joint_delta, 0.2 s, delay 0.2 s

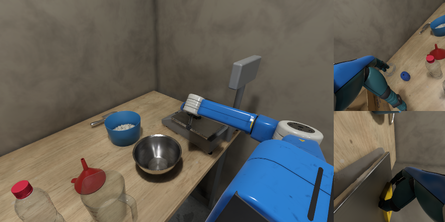R joints 9 78 -10 94 27 -63 11, 542 -651 22, -6 -71 -70, 100 -8 0, 31, tips 15 15 124, 14 77 125, 6 45 63. L joints 84 82 -40 127 89 -96 66, 460 192 282, 0 0 -100, -100 0 0, 96, tips 15 12 123, 21 -106 124, 4 -106 125. Torso joints 644. Base. Head -43 31. Camera 119 -62 482, 62 -58 -52, -68 -73 0

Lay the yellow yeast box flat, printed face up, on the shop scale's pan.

R500500500500500500500505t500496500i500504500m500500500 B500500500
